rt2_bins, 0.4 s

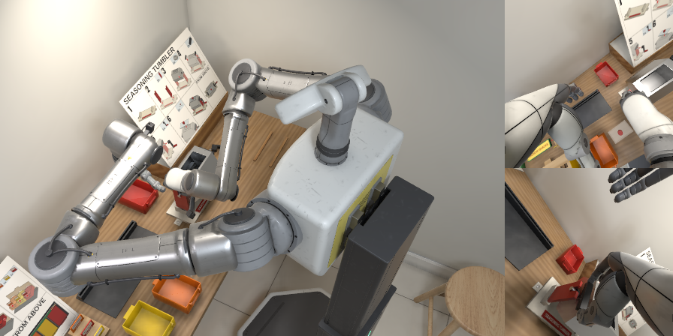R 515 44 185, 16 -39 -91, 97 25 6, 34, tips 13 15 134, 16 83 135, 7 48 68, -11 46 60. L 509 176 337, -51 -11 -85, -83 -21 52, 104, tips 6 35 118, 25 -136 118, 6 -136 118, -11 -137 114. Base. Camera -232 614 1499, 38 -47 -80, -78 -63 0

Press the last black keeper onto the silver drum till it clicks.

0 145 131 115 125 126 128 209 128 128 128 128 128 128 128 128 128 128 128 128 128 128 128 128 128 128 0 128 128 128 128 128 128 128 128 128 128 128 128 128 128 128
